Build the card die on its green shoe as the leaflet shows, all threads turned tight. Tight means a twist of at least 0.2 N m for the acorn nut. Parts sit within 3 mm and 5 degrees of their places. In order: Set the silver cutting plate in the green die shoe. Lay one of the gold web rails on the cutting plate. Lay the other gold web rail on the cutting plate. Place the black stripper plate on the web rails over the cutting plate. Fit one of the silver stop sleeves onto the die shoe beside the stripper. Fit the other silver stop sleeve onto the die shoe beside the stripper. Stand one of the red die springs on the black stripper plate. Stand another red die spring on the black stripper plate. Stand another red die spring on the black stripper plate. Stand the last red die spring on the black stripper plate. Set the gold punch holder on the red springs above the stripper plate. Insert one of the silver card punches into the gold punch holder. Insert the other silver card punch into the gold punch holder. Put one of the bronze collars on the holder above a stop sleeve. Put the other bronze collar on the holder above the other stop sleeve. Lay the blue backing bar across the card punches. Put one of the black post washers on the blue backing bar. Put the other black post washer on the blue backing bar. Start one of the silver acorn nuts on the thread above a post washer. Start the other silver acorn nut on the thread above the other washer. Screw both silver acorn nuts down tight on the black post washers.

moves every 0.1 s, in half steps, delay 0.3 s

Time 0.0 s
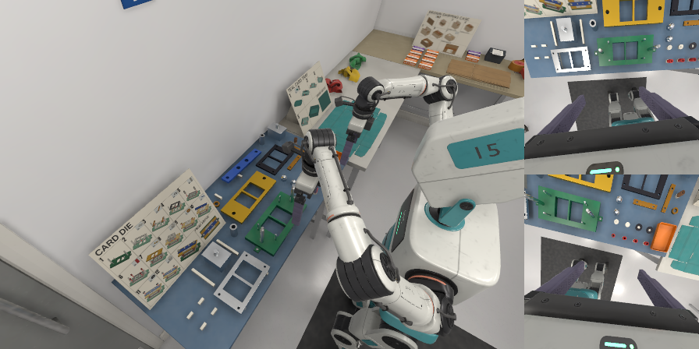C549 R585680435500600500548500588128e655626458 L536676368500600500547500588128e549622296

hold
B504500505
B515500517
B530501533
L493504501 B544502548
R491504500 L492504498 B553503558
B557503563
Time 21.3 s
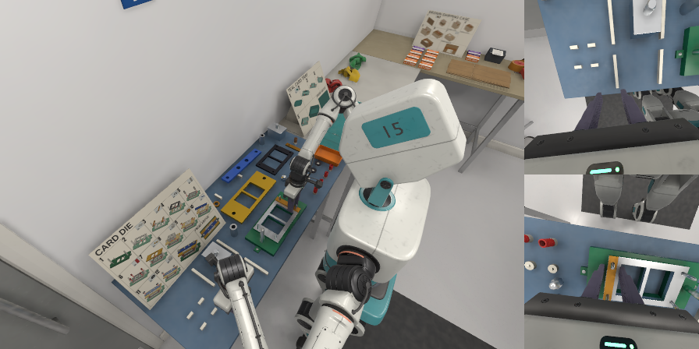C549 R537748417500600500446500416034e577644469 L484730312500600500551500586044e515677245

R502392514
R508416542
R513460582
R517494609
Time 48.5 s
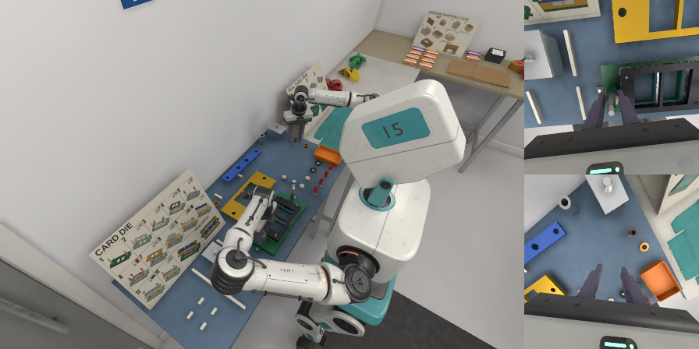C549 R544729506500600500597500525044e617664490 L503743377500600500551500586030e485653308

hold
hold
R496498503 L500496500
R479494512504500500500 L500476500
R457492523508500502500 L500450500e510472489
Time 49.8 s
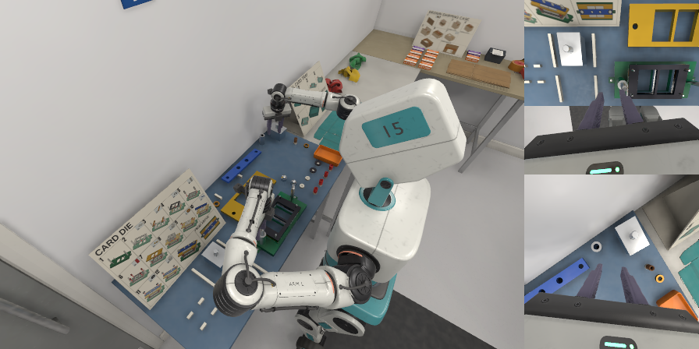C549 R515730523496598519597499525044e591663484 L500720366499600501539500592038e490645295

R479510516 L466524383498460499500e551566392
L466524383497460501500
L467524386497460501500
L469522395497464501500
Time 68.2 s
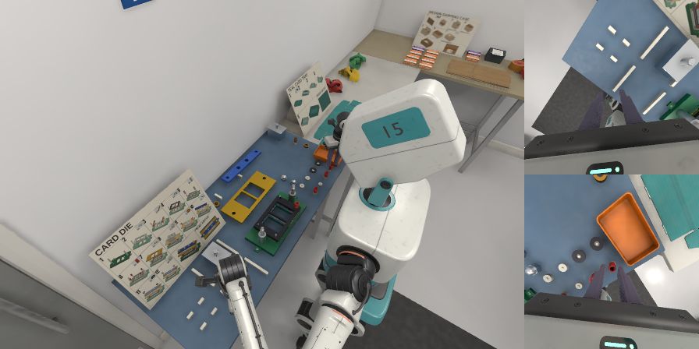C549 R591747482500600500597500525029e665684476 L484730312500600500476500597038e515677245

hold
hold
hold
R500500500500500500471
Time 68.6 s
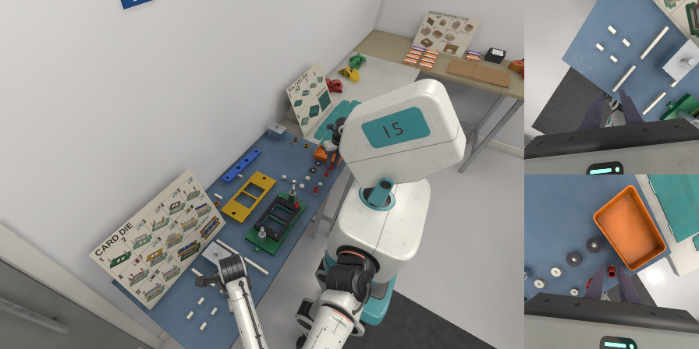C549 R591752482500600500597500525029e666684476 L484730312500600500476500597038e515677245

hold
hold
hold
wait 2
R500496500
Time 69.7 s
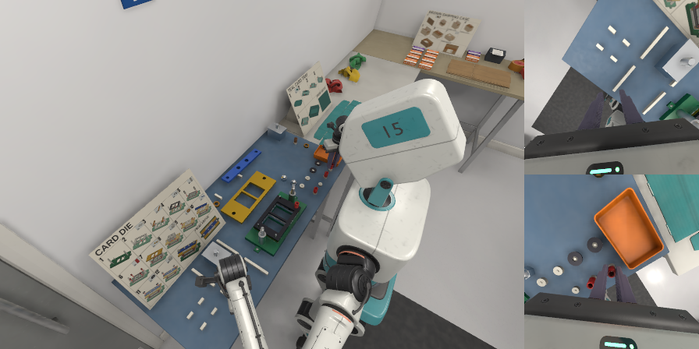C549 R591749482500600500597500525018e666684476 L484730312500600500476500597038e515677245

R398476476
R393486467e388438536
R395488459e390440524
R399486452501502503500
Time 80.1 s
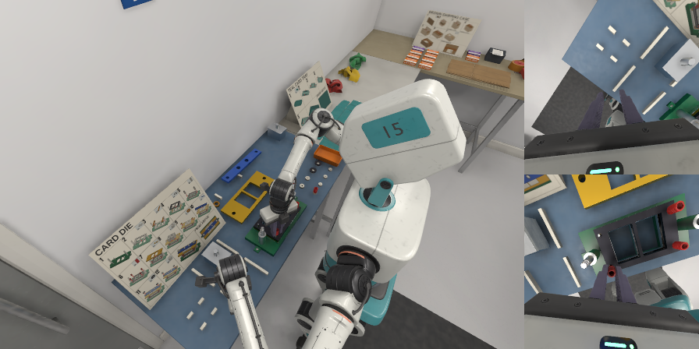C549 R517737379500600500587500549018e553652443 L484730312500600500476500597038e515677245

hold
hold
hold
R500500500500500500516
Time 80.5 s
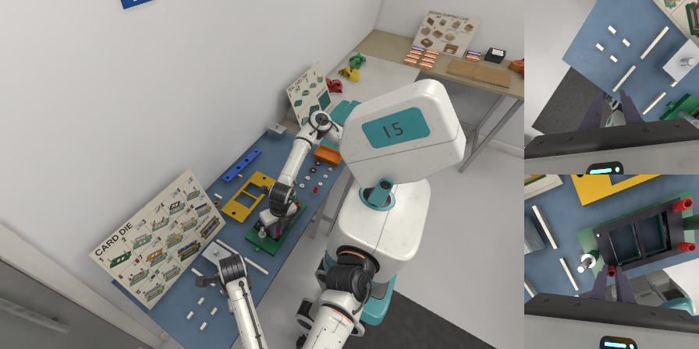C549 R517742379500600500587500549018e552654442 L484730312500600500476500597038e515677245

hold
hold
hold
hold
hold
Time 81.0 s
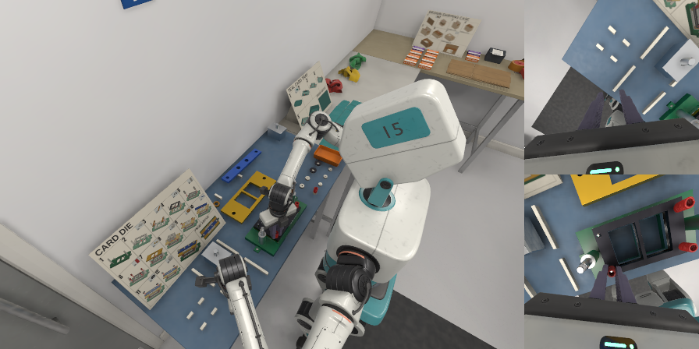C549 R517742379500600500587500549023e552654442 L484730312500600500476500597038e515677245

R500488500
R500466500
R501436503
R504408504
R521420526500498500500
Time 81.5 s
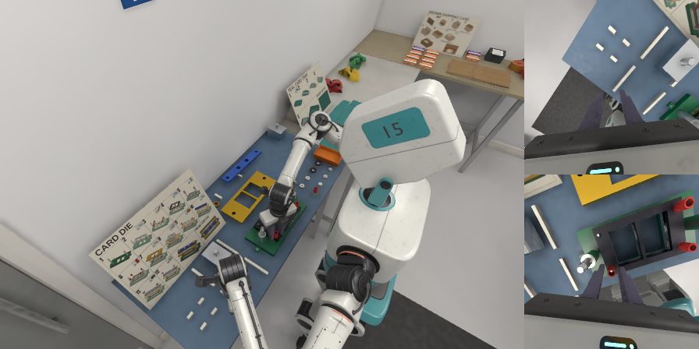C549 R517741379500600500587500549034e552654442 L484730312500600500476500597038e515677245

R547464563500492500500e547474563
R567500589501490498500e561490588
R573514596499490497500e567504594
R574520595499488497500e575512591
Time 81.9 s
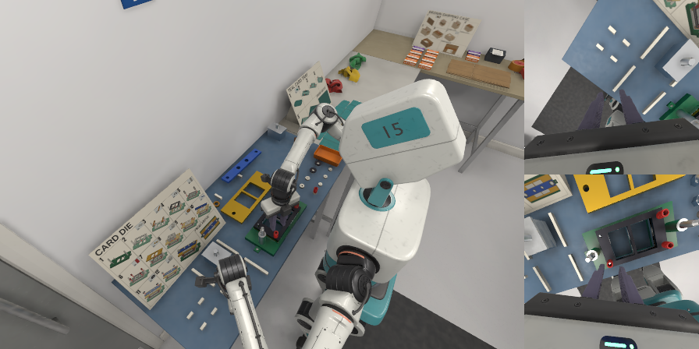C549 R519725382500600500587500550034e557646446 L484730312500600500476500597038e515677245

R574522595501488498500
R575522597501490498500
R575520597501490498500
R574526595501490498500e608530565
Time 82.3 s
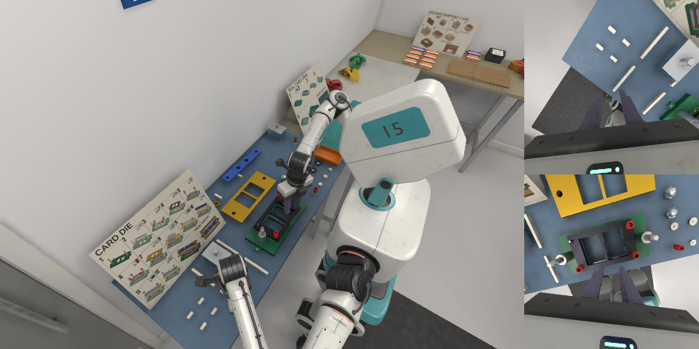C549 R534726401500600499582500557034e572646466 L484730312500600500476500597038e515677245

R572536594503488499500e614536554
R567540589503488499500e613544543
R566542584501490498500e616552533
R555538570501492498500e600542518
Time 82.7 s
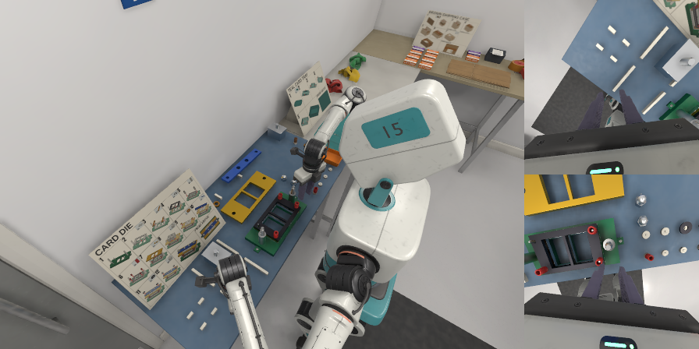C549 R550731422500600499578501563034e595652482 L484730312500600500476500597038e515677245

R539528548e568530507
R520514528
R508506511501498498500
hold
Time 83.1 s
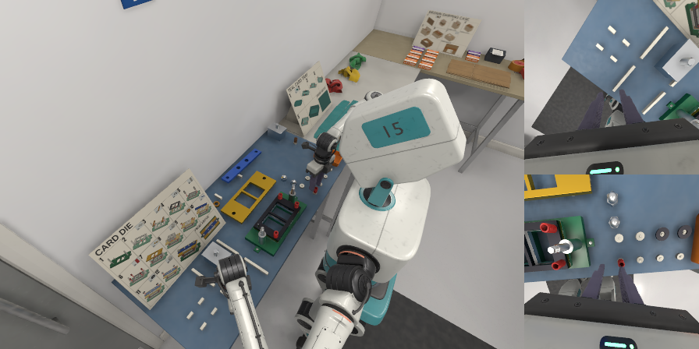C549 R563738439500600499573501568034e620662490 L484730312500600500476500597038e515677245

hold
hold
R498524504502502501500
R496546507
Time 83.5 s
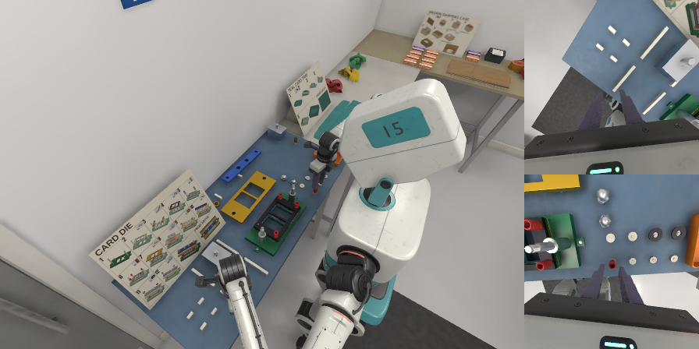C549 R567741443500600499571500570034e625665490 L484730312500600500476500597038e515677245

R498550504
R499542502
R500524500
hold
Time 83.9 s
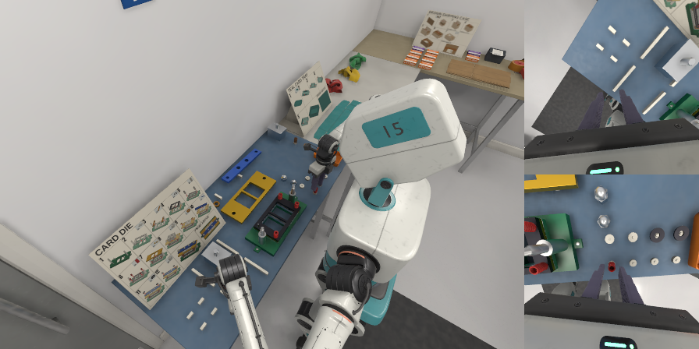C549 R566746444500600500572500569034e624667490 L484730312500600500476500597038e515677245

R501500498
hold
R500500500500500500466
hold
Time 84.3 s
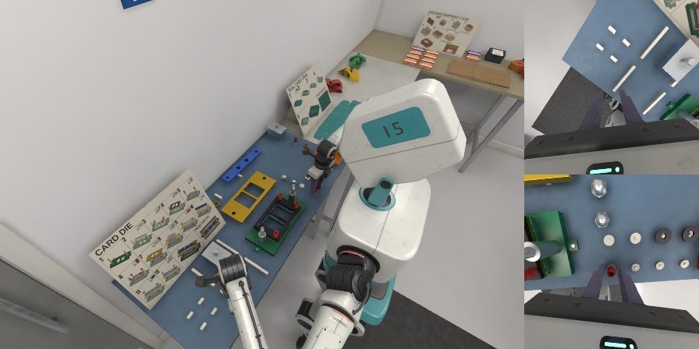C549 R566752444500600500572500569034e623669491 L484730312500600500476500597038e515677245

hold
hold
hold
hold
R500496500
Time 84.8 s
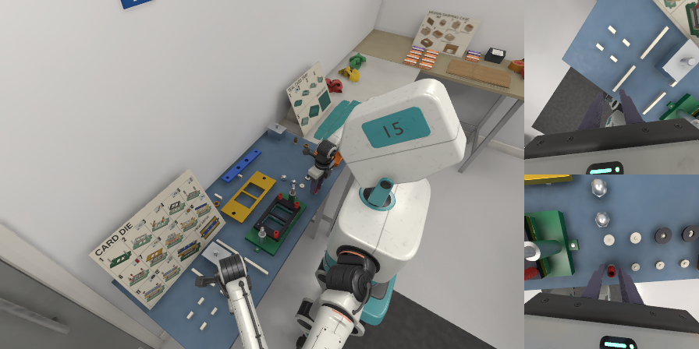C549 R566752444500600500572500569030e623669491 L484730312500600500476500597038e515677245

R500478500
R496456496
R480438472
R464432446e428446489
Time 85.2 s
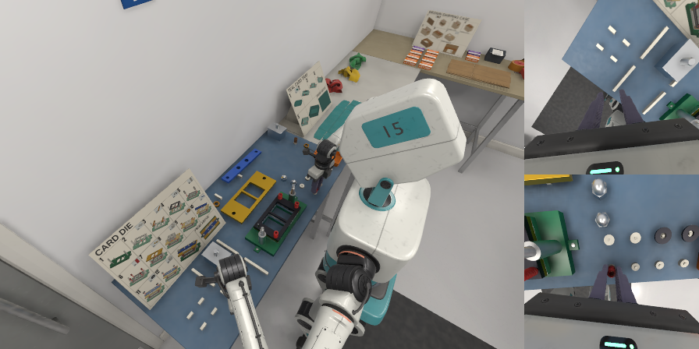C549 R566751444500600500572500569018e623669491 L484730312500600500476500597038e515677245

R447438427e397438478
R436448417e384444467
R430456416e384454456
R422462419e392462449
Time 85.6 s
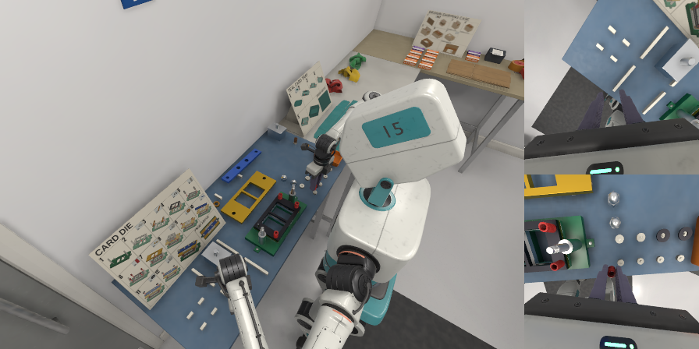C549 R561738437500600501572499569018e616662490 L484730312500600500476500597038e515677245

R417478421e394474439
R412494421
R405504426499498502500
R402510431
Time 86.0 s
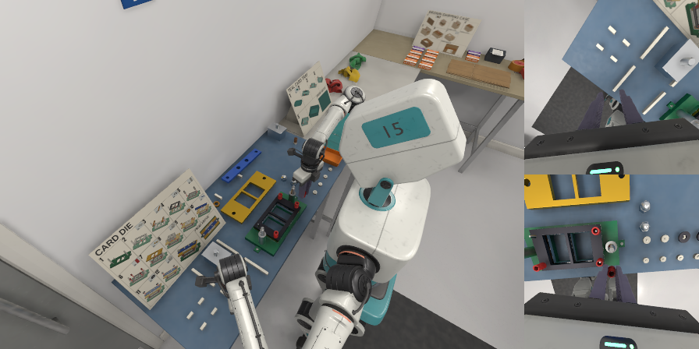C549 R544729418501600501572499569018e590651480 L484730312500600500476500597038e515677245

R399512439
R396512444e431516423
R397514451e441518426
R403516461e450524430
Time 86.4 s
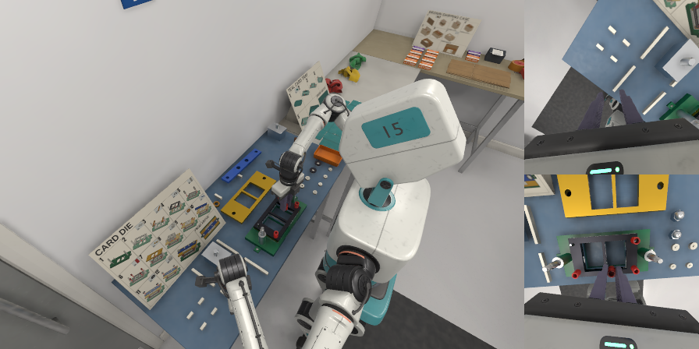C549 R524730402501600501571498570018e568650464 L484730312500600500476500597038e515677245

R427522475
R457524488
R480516499
hold
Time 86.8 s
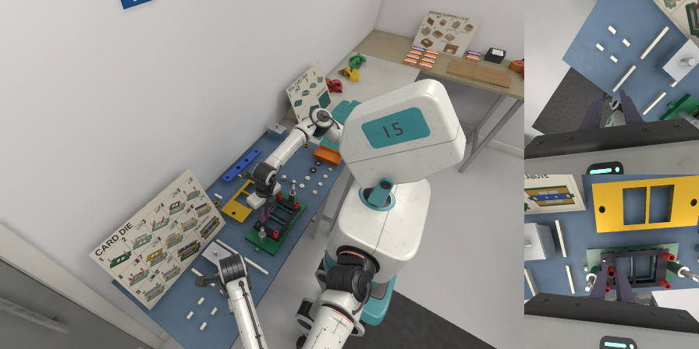C549 R503732392501600500571499570018e554655447 L484730312500600500476500597038e515677245

R499502502
hold
R500502500
R499510502
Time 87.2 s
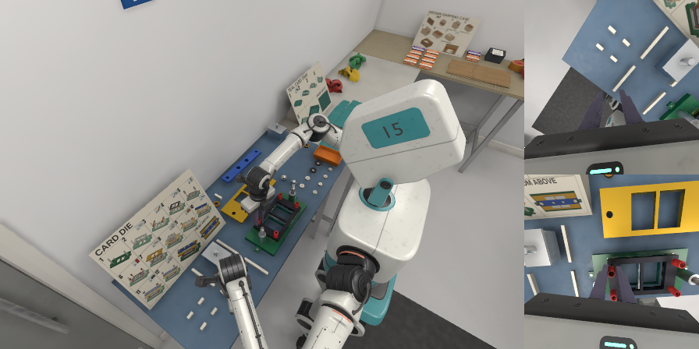C549 R499735391500600500571500570018e551658444 L484730312500600500476500597038e515677245

R499518502
R500520500
R500522500
R500520500
R500518500
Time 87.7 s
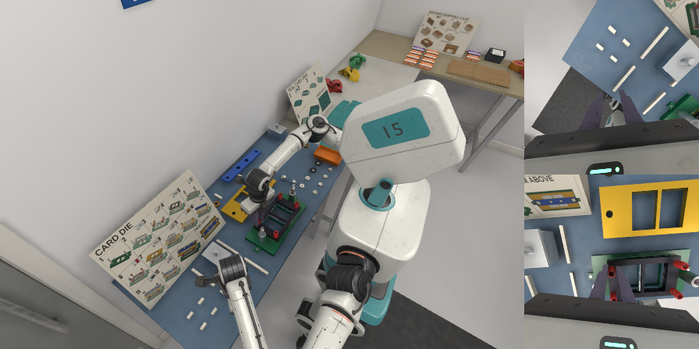C549 R499737391500600500571500570018e551659444 L484730312500600500476500597038e515677245

hold
hold
R500502500500500500516
hold
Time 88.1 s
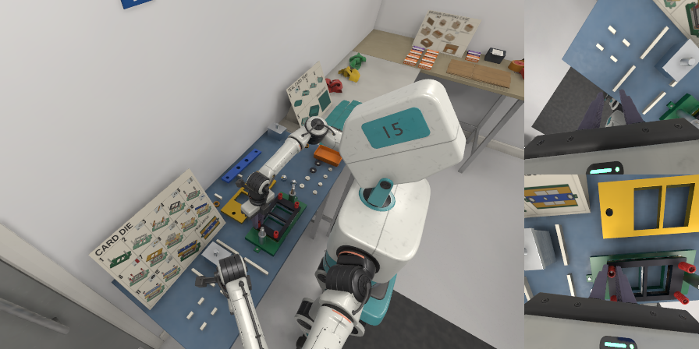C549 R499742391500600501571500570018e550661444 L484730312500600500476500597038e515677245

hold
hold
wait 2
R500496500
R500478500
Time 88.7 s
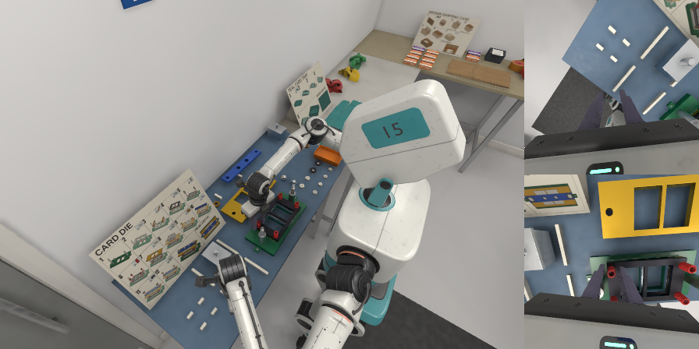C549 R499742391500600500571500570034e550661444 L484730312500600500476500597038e515677245

R499460506
R495452529500496500500
R486456556500492500500
R479482583500488500500
R477512600500486500500
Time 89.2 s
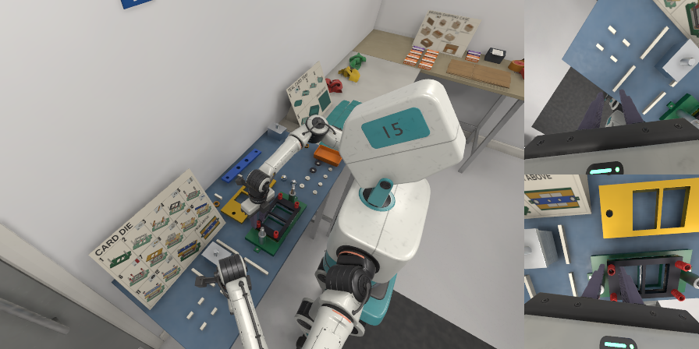C549 R499738391500600501571500570034e551659444 L484730312500600500476500597038e515677245

R475530604500486500500
R475534604502486501500
R476534598502486501500
R479530588500488500500
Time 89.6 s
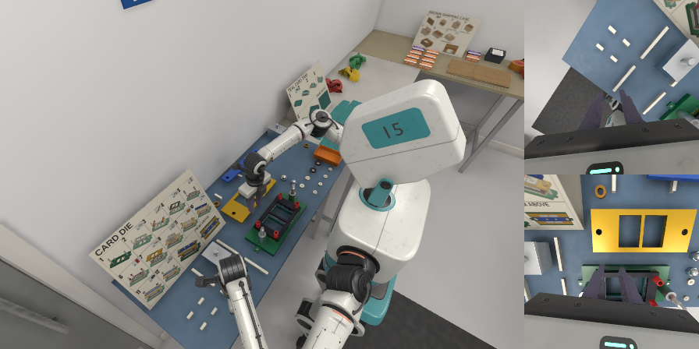C549 R495734408500600500565500576034e555659452 L484730312500600500476500597038e515677245

R485524566500490500500
R490516542502494501500
R495506520
hold
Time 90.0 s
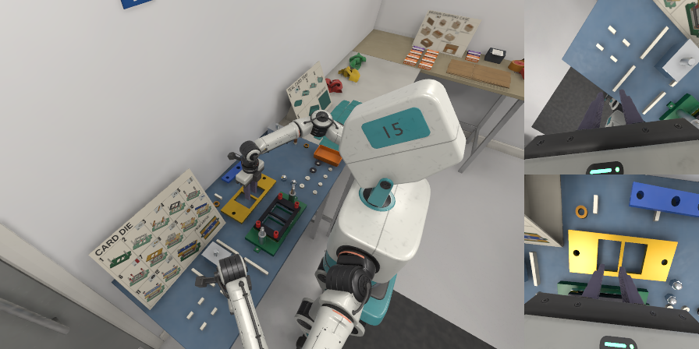C549 R490741429500600500557500582034e558665459 L484730312500600500476500597038e515677245

hold
hold
hold
R501522498500498500500e496506498
R500544500498498499500e496514498
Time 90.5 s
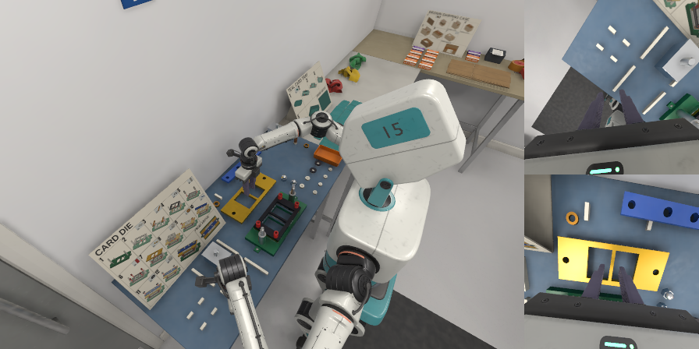C549 R489743435500600501555500583034e559667461 L484730312500600500476500597038e515677245

R500548500e495520497
R500538500e499522502
R502522501e499512502
hold
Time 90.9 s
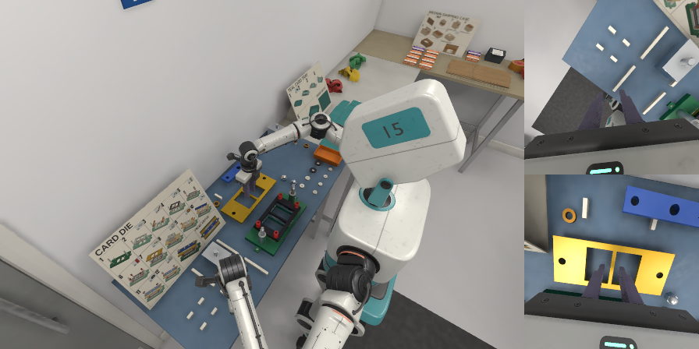C549 R489749435500600500554500584034e558668460 L484730312500600500476500597038e515677245

hold
R498500499
R498500499500500500466
hold
hold
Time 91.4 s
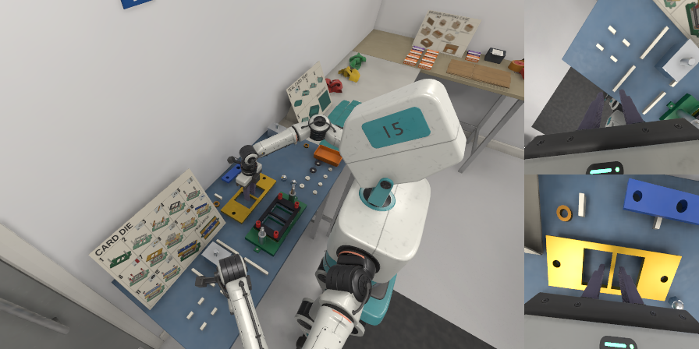C549 R489753435500600500554500584034e558671460 L484730312500600500476500597038e515677245

hold
hold
hold
hold
hold
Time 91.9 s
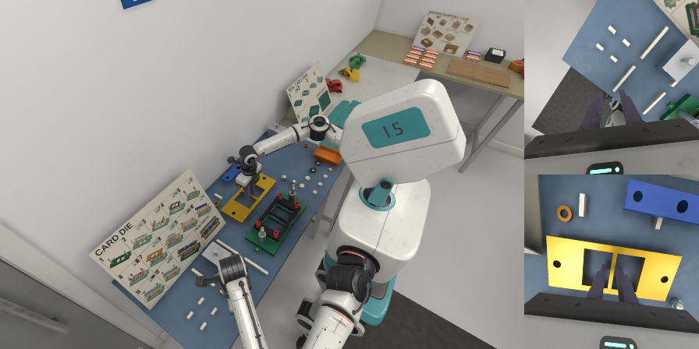C549 R489753435500600500554500584013e558671460 L484730312500600500476500597038e515677245

R500496500
R501478498
R502454496
R512426486
R527410473
R540410460
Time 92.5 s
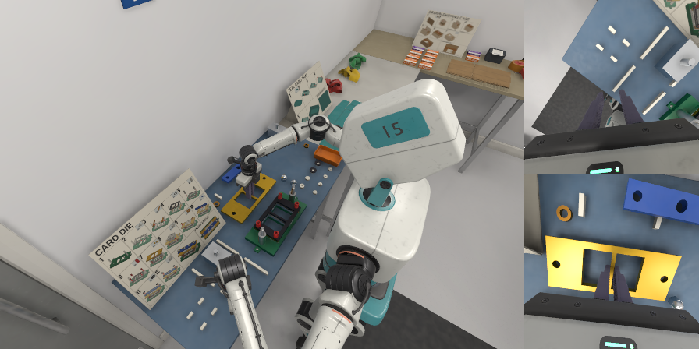C549 R489752435500600500554500584009e558670460 L484730312500600500476500597038e515677245

R546420452
R550426449
R551428447
R555440443
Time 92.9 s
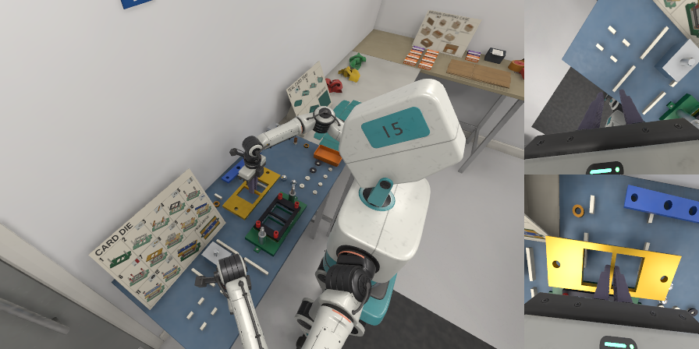C549 R494735429500600500554500584009e562661462 L484730312500600500476500597038e515677245

R561454436e513462495
R564474434e510470494
R563492435e505480494
R549508451e499492493
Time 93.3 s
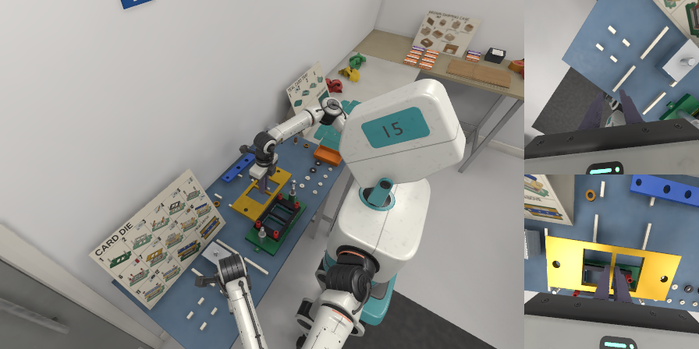C549 R505721418500600500555500584009e566652463 L484730312500600500476500597038e515677245

R529514469e497498496
R512508486e496502498
R504500496e498500499
Re501498498
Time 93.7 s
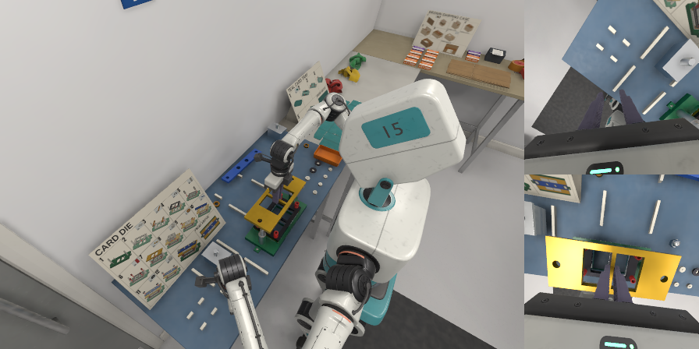C549 R518720405500600500554500584009e567648462 L484730312500600500476500597038e515677245

hold
hold
R499504502500502500500
R499512502
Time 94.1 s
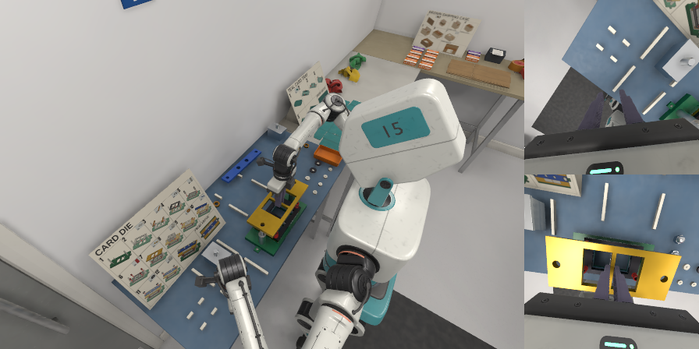C549 R520721403500600500554500584009e566648461 L484730312500600500476500597038e515677245

R500514500
R501512498
R503510499
R502510501
